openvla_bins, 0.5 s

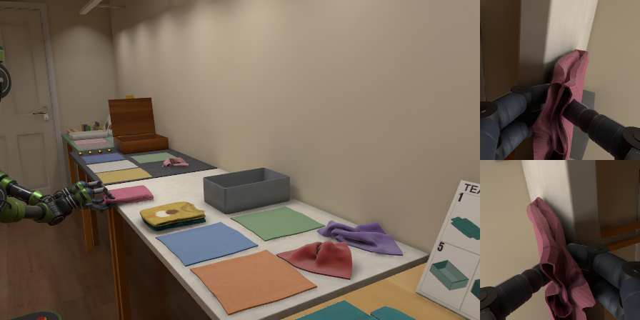R -554 174 1727, 81 12 57, -23 96 14, 3, tips 0 -8 141, 12 12 144, -12 12 145. L -608 154 1821, 88 14 46, 16 -99 -2, 3, tips 0 9 141, 12 -12 144, -12 -10 144. Base. Camera 538, -3 -98 -21

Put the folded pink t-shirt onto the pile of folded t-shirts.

129 109 125 111 123 157 0 128 128 128 128 128 128 128 128 128 128 110 125 111 122 157 0 128 128 128 128 128 128 128 128 128 128 128 128
